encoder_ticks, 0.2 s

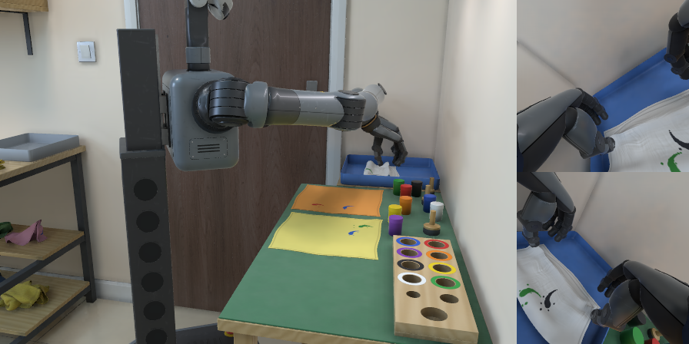R joints 82 21 -67 61 -137 76 -106, 683 63 838, 8 1 -100, 97 -24 7, 33, tips 17 22 124, 26 71 125, 6 71 125, -15 72 121. L joints 56 40 -39 69 52 -59 11, 772 216 838, 7 1 -100, -94 32 -7, 34, tips 17 -22 124, 26 -72 125, 6 -72 124, -15 -72 121. Torso joints 530. Base. Camera -150 -1302 1220, 26 93 -26, 96 -27 -1
2977,2289,1289,2744,490,2909,837,33,17,22,124,26,71,125,6,71,125,-15,72,121,2680,2498,1602,2833,2640,1379,2177,34,17,-22,124,26,-72,125,6,-72,124,-15,-72,121,530,0,0,2048

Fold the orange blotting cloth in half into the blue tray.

2963,2331,1315,2824,487,2946,842,32,17,22,124,26,71,125,6,71,125,-15,71,121,2666,2520,1609,2906,2625,1343,2215,29,17,-27,123,26,-70,125,6,-70,124,-15,-70,121,531,0,0,2048
